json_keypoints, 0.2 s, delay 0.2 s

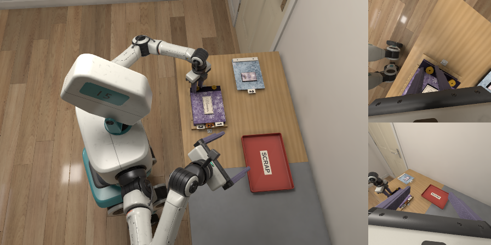R 385 -267 1273, 77 25 -58, 21 -97 -13, 128. L 488 224 864, 0 0 -100, 92 40 0, 35. Base. Camera 108 -504 2193, 17 39 -91, 93 -37 1
{"right": {"points": [291.9, -297.1, 1342.9, 369.0, -195.5, 1282.8, 400.6, -338.8, 1263.3]}, "left": {"points": [488.3, 223.9, 984.2, 513.7, 234.7, 864.2, 463.0, 212.7, 864.3]}, "base": [0.0, 0.0, 0.000]}

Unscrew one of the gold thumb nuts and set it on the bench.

{"left": {"points": [488.6, 223.9, 985.0, 514.1, 213.8, 865.0, 462.7, 233.9, 865.0]}}
